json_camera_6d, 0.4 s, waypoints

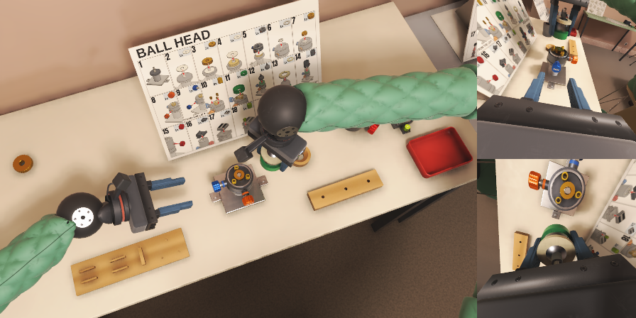R 75 -4 893, 0 38 93, -76 -60 24, 53. L -120 74 879, 88 -17 44, 34 87 -35, 45. Camera 950, 0 -37 -93
{"right": {"position": [0.075, -0.004, 0.893], "rotation": [-0.647, 0.705, -0.291, -0.762, -0.600, 0.241], "gripper": 0.053}, "left": {"position": [-0.120, 0.074, 0.879], "rotation": [0.321, -0.460, -0.828, 0.337, 0.872, -0.354], "gripper": 0.045}}

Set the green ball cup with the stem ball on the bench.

{"right": {"position": [0.200, -0.038, 0.966], "rotation": [-0.647, 0.706, -0.288, -0.762, -0.600, 0.243], "gripper": 0.040}, "left": {"position": [-0.121, 0.074, 0.878], "rotation": [0.321, -0.460, -0.828, 0.337, 0.872, -0.354], "gripper": 0.045}}
